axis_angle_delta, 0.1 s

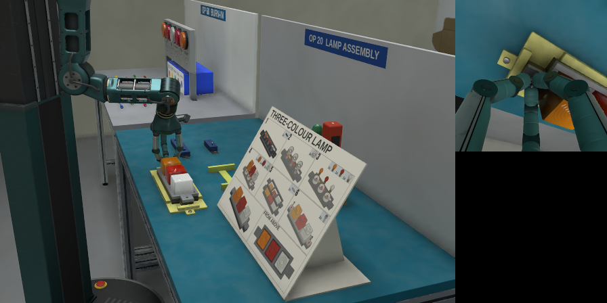R 259 113 46, 3 -5 -100, 58 -82 6, 5, tips 0 -10 153, 9 5 152, -10 6 152. Base. Camera 839 -1210 608, -26 90 -35, 96 28 1

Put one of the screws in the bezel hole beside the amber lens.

position: 0.0 -0.1 -0.2; gripper: 0.0; thumb: 0.0 0.5 -0.2; index: -0.6 -0.4 -0.3; middle: 0.6 -0.4 -0.3
base: 0.0 0.0 0.0
